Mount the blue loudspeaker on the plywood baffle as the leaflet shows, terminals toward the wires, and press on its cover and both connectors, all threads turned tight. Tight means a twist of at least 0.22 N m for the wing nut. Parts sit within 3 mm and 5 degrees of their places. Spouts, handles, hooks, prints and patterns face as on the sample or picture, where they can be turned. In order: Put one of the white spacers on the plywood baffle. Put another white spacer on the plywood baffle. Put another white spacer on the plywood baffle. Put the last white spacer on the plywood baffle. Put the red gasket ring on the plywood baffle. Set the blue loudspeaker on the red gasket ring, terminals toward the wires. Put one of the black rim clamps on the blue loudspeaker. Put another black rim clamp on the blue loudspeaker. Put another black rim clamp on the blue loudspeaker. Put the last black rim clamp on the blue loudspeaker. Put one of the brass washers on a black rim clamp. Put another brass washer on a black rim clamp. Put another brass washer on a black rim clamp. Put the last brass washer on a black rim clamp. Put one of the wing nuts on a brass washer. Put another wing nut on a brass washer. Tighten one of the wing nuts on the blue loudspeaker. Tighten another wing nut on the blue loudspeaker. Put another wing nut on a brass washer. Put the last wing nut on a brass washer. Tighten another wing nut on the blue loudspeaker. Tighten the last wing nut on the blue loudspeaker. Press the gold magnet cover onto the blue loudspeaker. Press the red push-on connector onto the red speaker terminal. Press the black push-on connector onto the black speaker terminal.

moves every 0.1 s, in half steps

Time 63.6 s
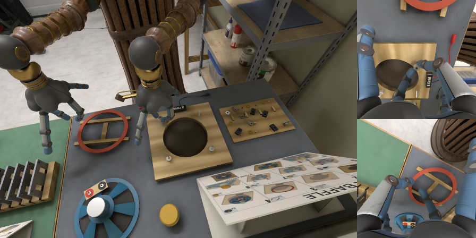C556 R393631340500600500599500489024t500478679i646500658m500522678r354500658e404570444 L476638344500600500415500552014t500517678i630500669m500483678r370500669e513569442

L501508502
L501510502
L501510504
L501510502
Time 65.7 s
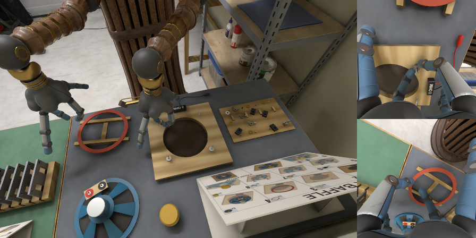C556 R393631340500600500599500489024t500478679i646500658m500522678r354500658e404570444 L476645344500600500415500552018t500518678i630500669m500481678r370500669e513569442

Lt500503500
L501496502
L501482502t500502500
L503466503i506500496r494500496
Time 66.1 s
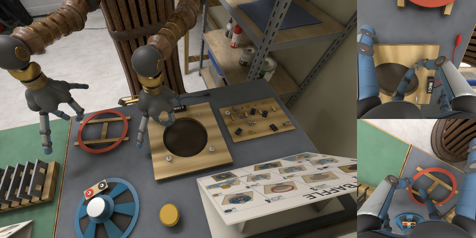C556 R393631340500600500599500489024t500478679i646500658m500522678r354500658e404570444 L476643344500600500415500552023t500522678i630500669m500479678r370500669e513569442

L519450506500496500500i511500492r490500493
L543442511500490500500i512500491r489500492
L574452516500484500500i509500493m500499500r491500493
L600468522500478500500i506500495r493500495
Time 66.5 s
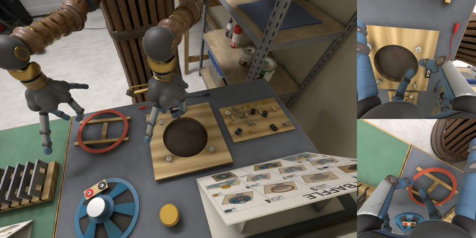C556 R393631340500600500599500489024t500478679i646500658m500522678r354500658e404570444 L488632347499600499410500544024t500522678i643500660m500479678r358500660e515570446

L612478524500476500500
L616480525502476499500i502500498
L616484523502474499500
L616490523501474498500
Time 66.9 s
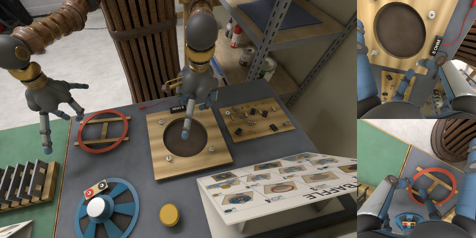C556 R393631340500600500599500489024t500478679i646500658m500522678r354500658e404570444 L514628351499600500403499526024t500522678i645500658m500478678r354500658e518571454

L616494525501476498500
L613496526501476498500
L604500521501478498500
L588504518501480498500
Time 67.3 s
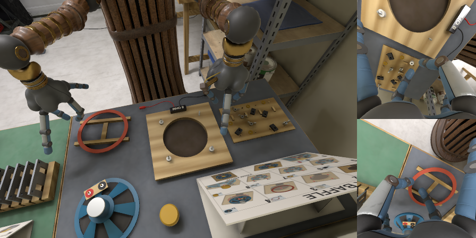C556 R393631340500600500599500489024t500478679i646500658m500522678r354500658e404570444 L538628356499600500400499508024t500522678i645500658m500478679r354500658e520572458

L559508514501486498500
L531508507501494498500
L515508505501496498500
L508506502
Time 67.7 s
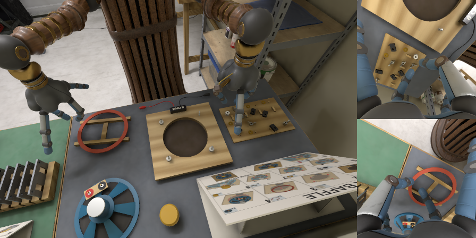C556 R393631340500600500599500489024t500478679i646500658m500522678r354500658e404570444 L545630357500600500400500503024t500522678i645500658m500478679r354500658e521572458

L503502503
hold
hold
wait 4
L499516502
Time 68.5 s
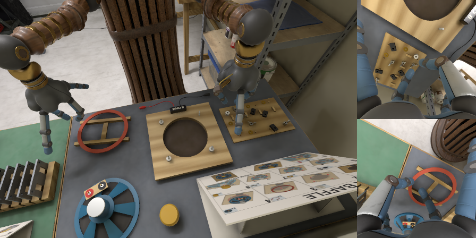C556 R393631340500600500599500489024t500478679i646500658m500522678r354500658e404570444 L545630358500600500400500503024t500522678i645500658m500478679r354500658e521572458

L502534501
L502548501
L502556501
L499550502
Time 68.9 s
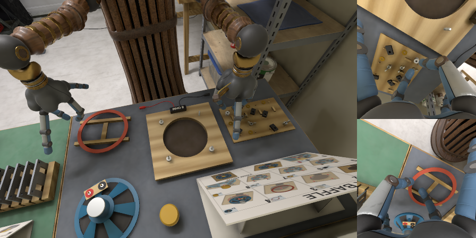C556 R393631340500600500599500489024t500478679i646500658m500522678r354500658e404570444 L545640357500600501400500503024t500522678i646500657m500478679r354500658e521572458

L499538502
L499530502
L501524502
L501514502
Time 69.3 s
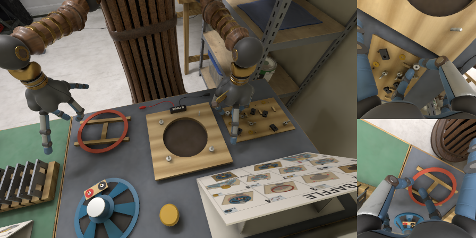C556 R393631340500600500599500489024t500478679i646500658m500522678r354500658e404570444 L545648357500600501400500503024t500522678i646500658m500478679r354500658e521572458

hold
L499500502
Lt500497499i498500502m500505498r501500501
Lt500494497i494500505m500509495r505500505
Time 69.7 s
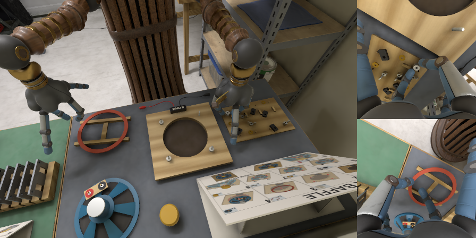C556 R393631340500600500599500489024t500478679i646500658m500522678r354500658e404570444 L545649357500600500400500503020t500520678i645500658m500480678r355500658e521572458

Li492500506m500509495r509500507
Lt500497499i492500506m500505498r508500507
Li492500506r508500506
Li492500505r508500506
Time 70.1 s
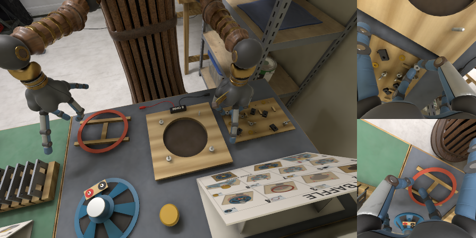C556 R393631340500600500599500489024t500478679i646500658m500522678r354500658e404570444 L545649357500600500400500503014t500518677i635500666m500485676r365500667e521572458

Lt500497499i492500505r508500506
L499490502i492500505m500503499r508500505
L498474501i493500504r505500503
L483462501i493500504m500504498r502500501
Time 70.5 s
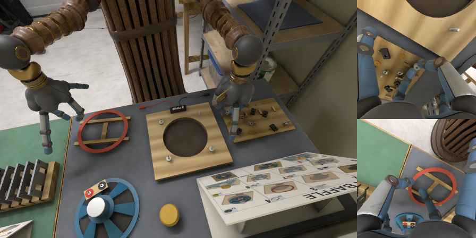C556 R393631340500600500599500489024t500478679i646500658m500522678r354500658e404570444 L545645357500600500400500503013t500517677i625500671m500484676r374500672e521572458

L461456499i493500504m500505498r503500502
L437456493t500497498m500506497r504500502
L417458492i495500503r503500501
L409462491t500496498i495500503
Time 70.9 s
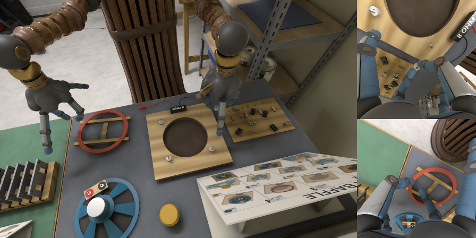C556 R393631340500600500599500489024t500478679i646500658m500522678r354500658e404570444 L529635355500600500400500503013t500517677i619500675m500485676r377500674e519572459

L415470491r503500501
L435482493r505500502
L461492499r506500503
L479498500499500502500r505500502
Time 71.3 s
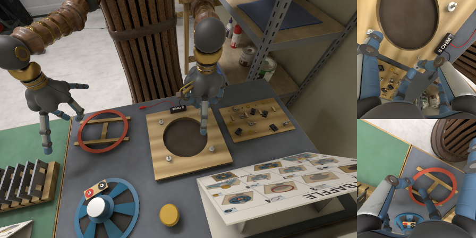C556 R393631340500600500599500489024t500478679i646500658m500522678r354500658e404570444 L517632354501600500400501503013t500517677i616500677m500485676r382500676e518572457

L487498500
L494498500
hold
hold
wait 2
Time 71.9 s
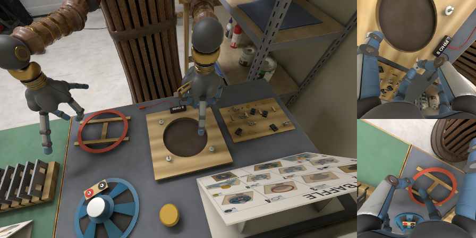C556 R393631340500600500599500489024t500478679i646500658m500522678r354500658e404570444 L515632353500600500400500503013t500517677i616500677m500485676r385500677e518571457

hold
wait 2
L501502502
L501506504
L501510504
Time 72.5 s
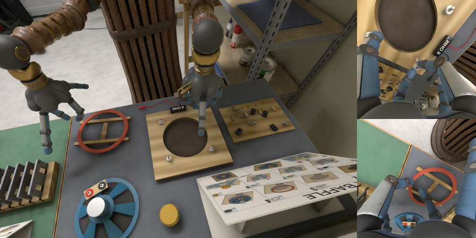C556 R393631340500600500599500489024t500478679i646500658m500522678r354500658e404570444 L515633354500600500400500503013t500517677i616500677m500485676r385500677e518571457

L501510502
L501510502
L501510502
L501510502
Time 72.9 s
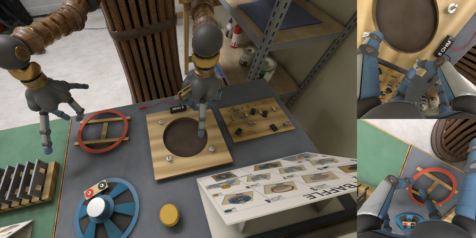C556 R393631340500600500599500489024t500478679i646500658m500522678r354500658e404570444 L516636354500600500400500503013t500517677i616500677m500485676r385500677e518572458

L501510502
L501510504
L501510504
L499510502
